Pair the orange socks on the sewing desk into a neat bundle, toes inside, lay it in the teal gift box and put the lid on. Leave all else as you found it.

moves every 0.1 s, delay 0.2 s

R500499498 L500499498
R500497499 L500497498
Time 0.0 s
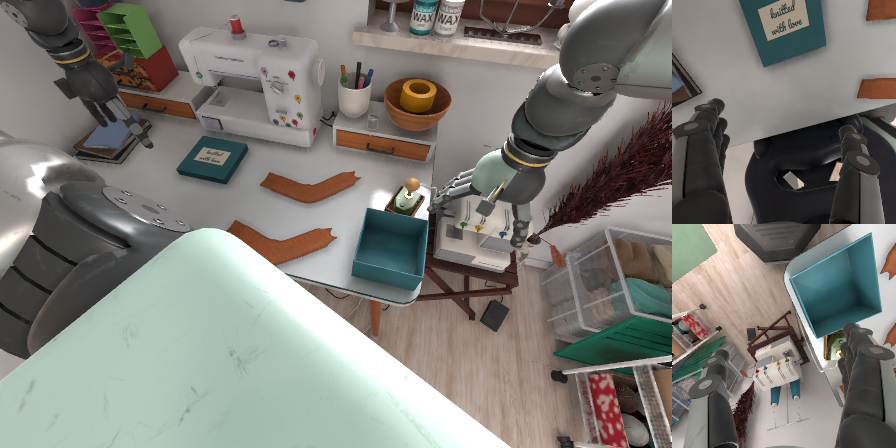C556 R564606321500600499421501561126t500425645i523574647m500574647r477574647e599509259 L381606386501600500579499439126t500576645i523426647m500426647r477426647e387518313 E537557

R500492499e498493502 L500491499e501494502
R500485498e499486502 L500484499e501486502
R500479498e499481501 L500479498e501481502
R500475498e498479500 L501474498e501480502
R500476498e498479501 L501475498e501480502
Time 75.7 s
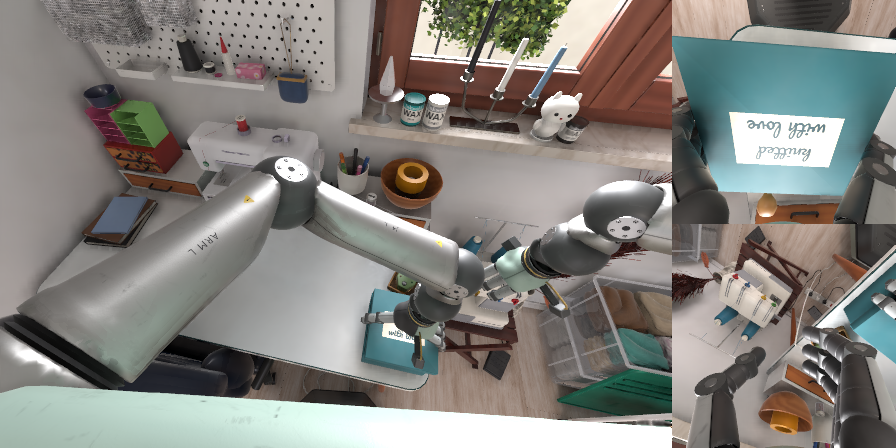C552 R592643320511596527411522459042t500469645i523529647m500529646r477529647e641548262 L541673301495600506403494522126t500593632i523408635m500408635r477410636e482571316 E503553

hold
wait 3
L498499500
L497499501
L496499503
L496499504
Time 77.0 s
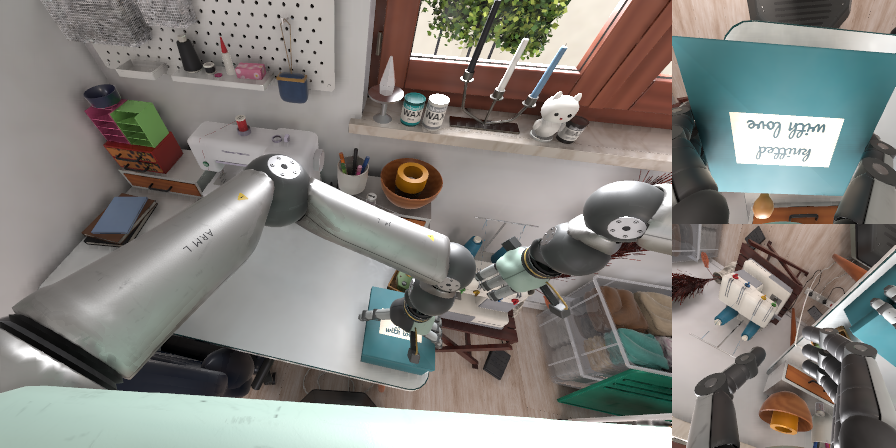C552 R592643320511596527411522459042t500469645i523529647m500529646r477529647e640548262 L540674303496600504403496522126t500593632i523408635m500408635r477410636e479571318 E503553

L499503500497500498500
L499503500498500498500
L499504499499500499500
L499504499
L499504499
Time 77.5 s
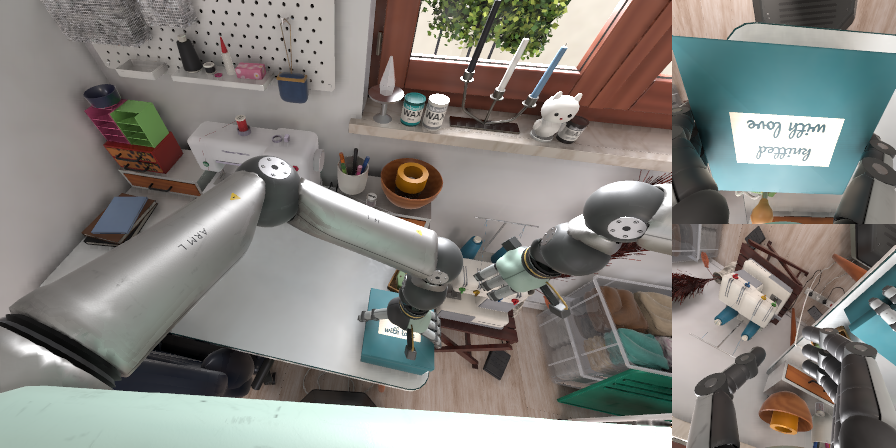C552 R592643320511596527411522459042t500469645i523529647m500529646r477529647e641548262 L540676303500600500403500523126t500594632i523408635m500409635r477410636e476572319 E503553

L499504499
L498505499
L498505499
L499505500e502500499
L499505500
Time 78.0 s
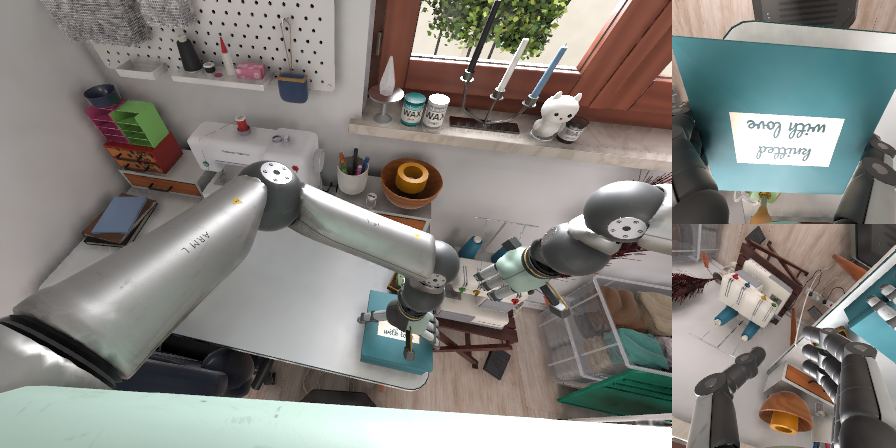C552 R592643320511596527411522459042t500469645i523529647m500529646r477529647e641548262 L540679303500600500403500523126t500594632i523408635m500409635r477410636e476574318 E503553

L499498499
Lt500497503i500500501m500501501
hold
Lt500495503i500501501
Lt500496503
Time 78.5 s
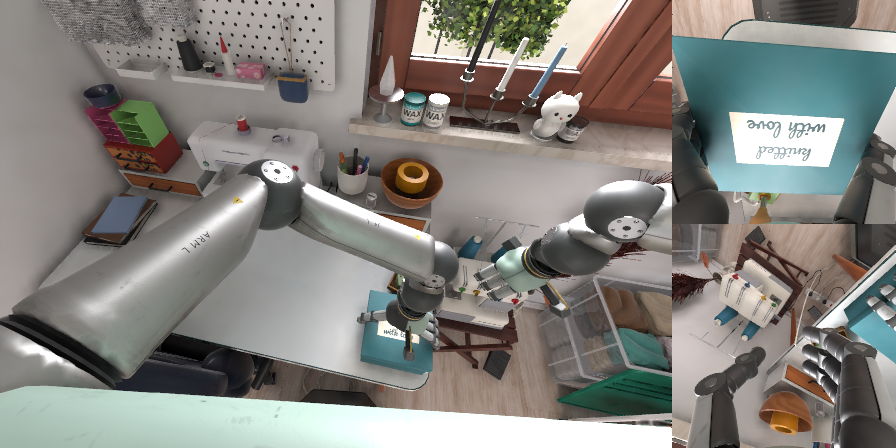C552 R592643320511596527411522459042t500469645i523529647m500529646r477529647e641548262 L540679303500600500403500523126t500595632i523407635m500408635r477410636e476574319 E503553

L499500499
Lt500498502r500503502
Lt500499500i500499500m500501500r500501500
Lt500500499m500499500r500499500
Li500499499m500499499r500499499
Lt500501499i500499499m500498499r500499499
Lt500502499i500498499m500498499r500499499
Lt500505497i500495498m500495498r500496498
Lt500508492i500493496m500492495r500488493
Lt500506494r500488493
Li500497497r500494496
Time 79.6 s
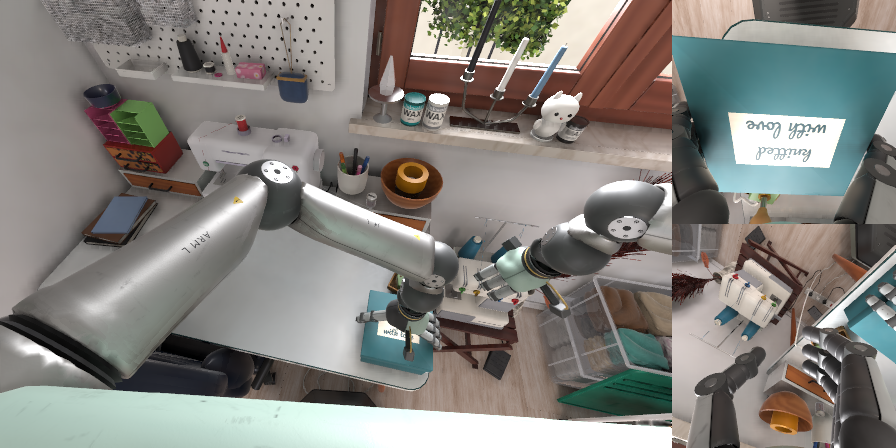C552 R592643320511596527411522459042t500469645i523529647m500529646r477529647e641548262 L540679303500600500403500523126t500598629i523402632m500403632r477406633e476574319 E503553

Lt500501499
Lr500502501
L499496499
L499488499
L499481500
L499477500
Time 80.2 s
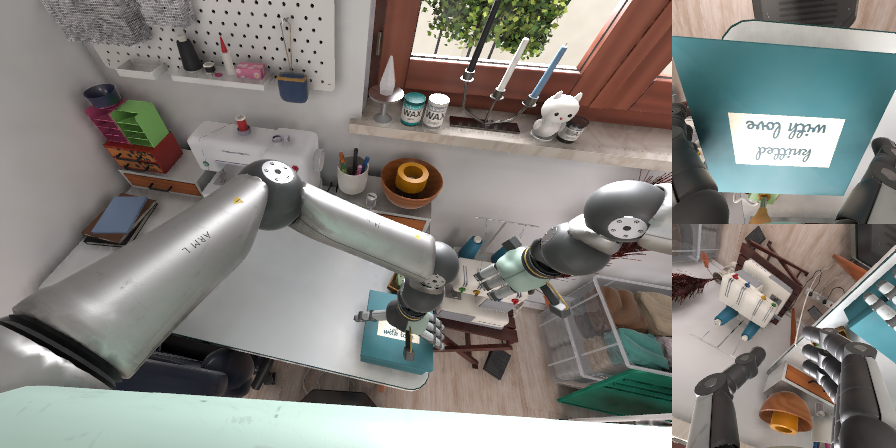C552 R592643320511596527411522459042t500469645i523529647m500529646r477529647e641548262 L540679303500600500403500523126t500602625i523399629m500398629r477398629e476573319 E503553

L499475499500500499500
L499472499502500497500
L498471499503500495500
L498474499503500495500
L499480499503500496500
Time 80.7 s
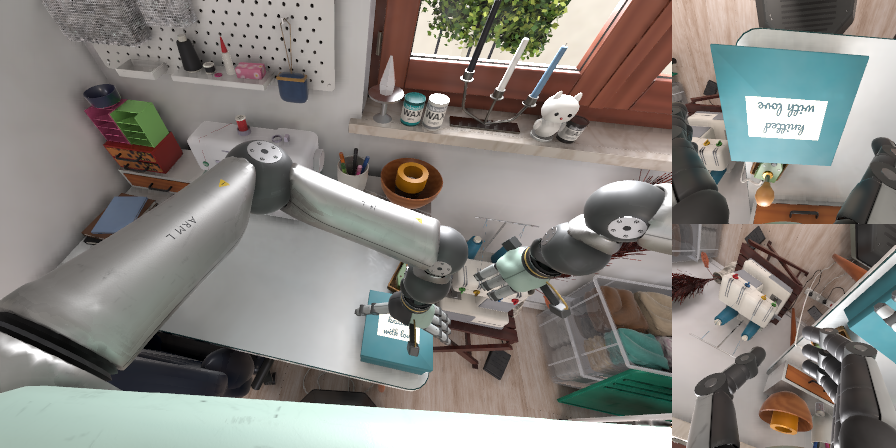C552 R592643320511596527411522459042t500469645i523529647m500529646r477529647e641548262 L540666303502600501403502523126t500602625i523399629m500398629r477398629e473567321 E503553

L499489499502500497500
hold
hold
hold
hold
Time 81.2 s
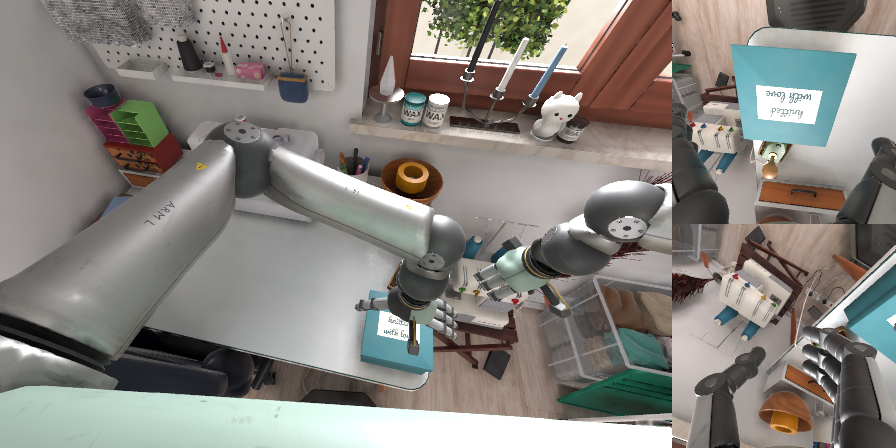C552 R592643320511596527411522459042t500469645i523529647m500529646r477529647e641548262 L540658303509599505403507523126t500602625i523399629m500398629r477398629e469562324 E503553

hold
hold
hold
hold
hold
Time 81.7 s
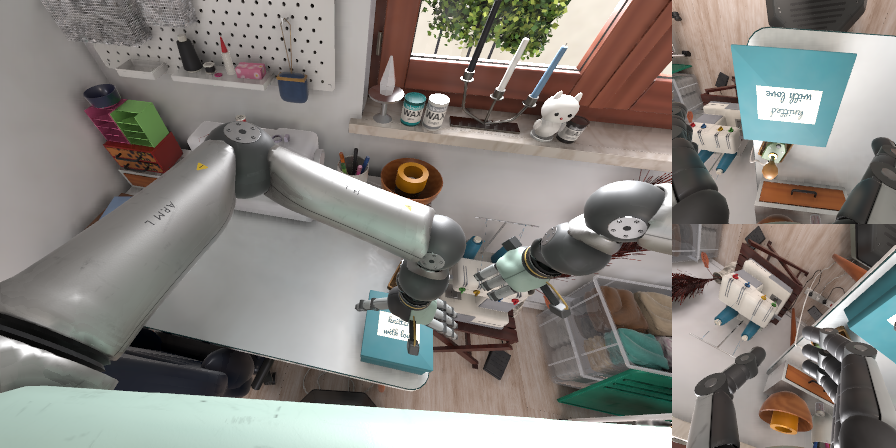C552 R592643320511596527411522459042t500469645i523529647m500529646r477529647e641548262 L540658303509600505403507523126t500602625i523399629m500398629r477398629e469563324 E503553

hold
hold
hold
hold
hold
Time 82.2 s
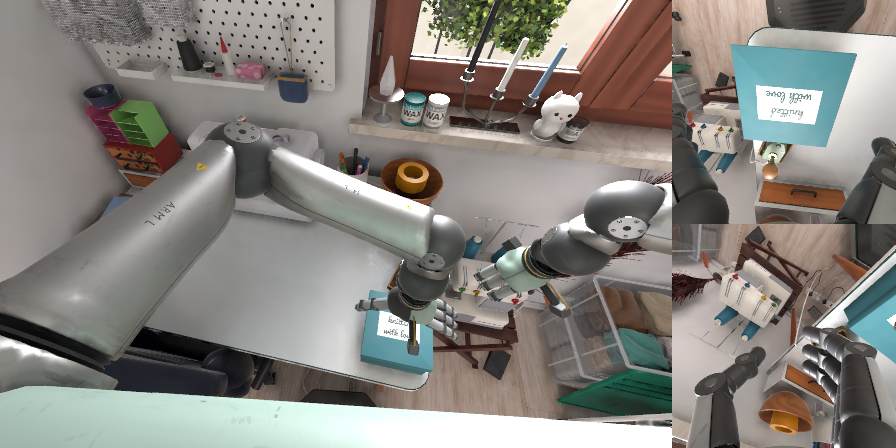C552 R592643320511596527411522459042t500469645i523529647m500529646r477529647e641548262 L540658303509600505403507523126t500602625i523399629m500398629r477398629e469563324 E503553

done
